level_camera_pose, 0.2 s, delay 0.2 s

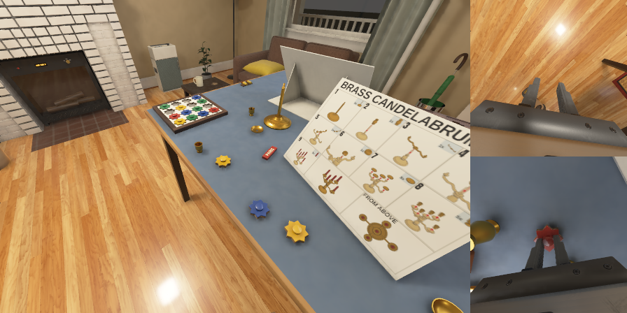R 633 423 293, 0 100 0, -98 0 18, 20. L -664 348 167, 0 100 0, 39 0 92, 34. Base. Camera 449, 0 67 74, 100 0 0
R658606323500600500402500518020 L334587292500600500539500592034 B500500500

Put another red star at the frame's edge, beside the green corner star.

R658597323500600500402500519000
